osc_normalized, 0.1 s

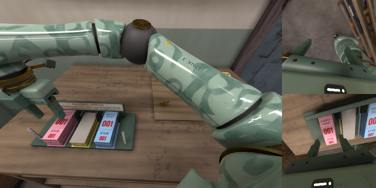R 536 54 115, 1 -1 -100, -63 -77 0, 62. L 320 404 58, 0 0 -100, 0 -100 0, 110. Base. Head -37 41. Camera 199 -50 385, 60 -45 -66, -60 -80 0

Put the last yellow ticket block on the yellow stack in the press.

[-0.002, -0.001, 0.027, 0.000, 0.000, 0.000, -0.13, 0.000, 0.000, 0.000, 0.000, 0.000, 0.000, -1.00, 0.000, 0.000, 0.000, 0.000, 0.000]
